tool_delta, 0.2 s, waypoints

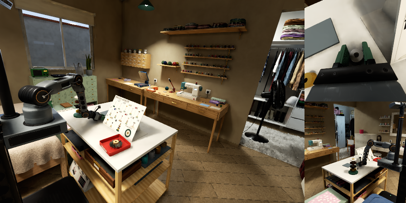R -445 623 1280, 76 41 51, 56 0 -83, 37. Base. Camera 1428, 3 31 95, 100 -8 0

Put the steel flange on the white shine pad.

R500500500500500500463 B500500500
